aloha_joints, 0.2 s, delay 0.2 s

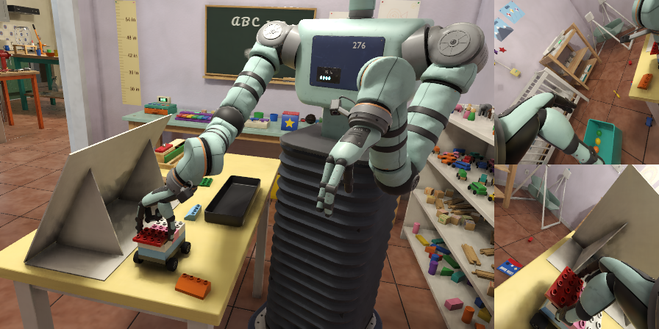R joints 47 8 -29 63 32 -121 141, 571 -164 83, 6 2 -100, 38 -93 0, 40, tips 12 5 105, 12 77 107, 5 38 53. L joints 28 -6 2 122 41 -136 52, 470 173 243, 0 0 -100, -100 0 0, 81, tips 13 10 103, 18 -89 104, 3 -90 105. Torso joints 277. Base. Camera 938 341 457, -75 -57 -33, -61 79 5
[0.494, -0.107, 0.035, 2.137, 0.721, -2.374, 0.907, 1.00, 0.013, 0.010, 0.103, 0.018, -0.089, 0.104, 0.003, -0.090, 0.105, 0.818, 0.144, -0.506, 1.094, 0.556, -2.107, 2.457, 0.49, 0.012, 0.005, 0.105, 0.012, 0.077, 0.107, 0.005, 0.038, 0.053, 0.277, 0.000, 0.000, 0.000]

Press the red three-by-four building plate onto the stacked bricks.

[0.496, -0.106, 0.035, 2.132, 0.720, -2.373, 0.907, 1.00, 0.013, 0.010, 0.103, 0.018, -0.089, 0.104, 0.003, -0.090, 0.105, 0.822, 0.143, -0.530, 1.045, 0.539, -2.046, 2.450, 0.29, 0.013, 0.023, 0.103, 0.014, 0.058, 0.106, 0.005, 0.037, 0.053, 0.277, 0.000, 0.000, 0.000]
